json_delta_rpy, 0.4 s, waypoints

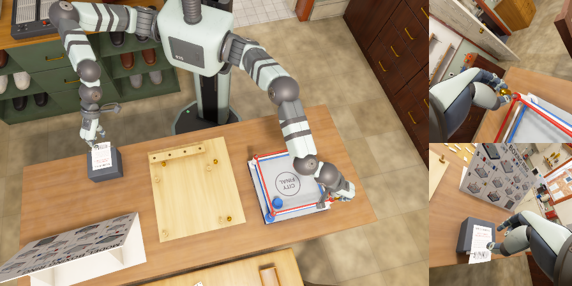R 563 -167 193, 0 1 -100, 100 0 0, 19, tips 13 17 105, 13 61 105, 5 36 62, -8 34 55. L 430 697 167, -1 1 -100, 23 -97 -1, 10, tips 12 -28 103, 20 -51 105, 6 -51 105, -9 -36 47. Base. Camera 790 398 1137, -37 -16 -92, -38 93 -1

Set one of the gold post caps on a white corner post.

{"right": {"position": {"x": 0.0, "y": -0.1, "z": -0.1}, "rotation": {"roll": 0.1, "pitch": 0.0, "yaw": 0.0}, "thumb": {"thumb_x": 0.1, "thumb_y": -0.2, "thumb_z": 0.0}, "index": {"index_x": 0.0, "index_y": -0.2, "index_z": 0.0}, "middle": {"middle_x": 0.0, "middle_y": 0.3, "middle_z": -0.1}, "ring": {"ring_x": 0.0, "ring_y": 0.0, "ring_z": -0.3}}, "left": {"position": {"x": 0.8, "y": -1.9, "z": -5.3}, "rotation": {"roll": 1.4, "pitch": -0.9, "yaw": 0.0}, "grip": 0.00, "thumb": {"thumb_x": 0.8, "thumb_y": -7.8, "thumb_z": -2.2}, "index": {"index_x": -0.8, "index_y": 3.4, "index_z": -1.2}, "middle": {"middle_x": -0.1, "middle_y": 4.0, "middle_z": -1.5}, "ring": {"ring_x": -0.3, "ring_y": 0.7, "ring_z": -0.2}}, "base": {"forward": -0.1, "left": 0.2, "turn_left": 0.0}}
